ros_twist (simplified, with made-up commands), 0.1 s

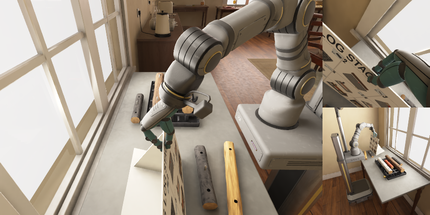R 493 285 1069, -24 0 -97, 97 -1 -24, 0, tips 13 31 104, 18 42 105, 3 42 105. Base. Camera 488 584 1373, 2 -83 -56, -100 -2 -1

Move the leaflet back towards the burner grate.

twist: {linear: {x: -0.007, y: -0.097, z: 0.023}, angular: {x: 0.00, y: 0.00, z: 0.00}}
gripper: {position: 0.000}
thumb: {thumb_x: 0.000, thumb_y: 0.000, thumb_z: 0.000}
index: {index_x: 0.000, index_y: 0.000, index_z: 0.000}
middle: {middle_x: 0.000, middle_y: 0.000, middle_z: 0.000}
cmd_vel: {linear: {x: 0.000, y: 0.000}, angular: {z: 0.00}}
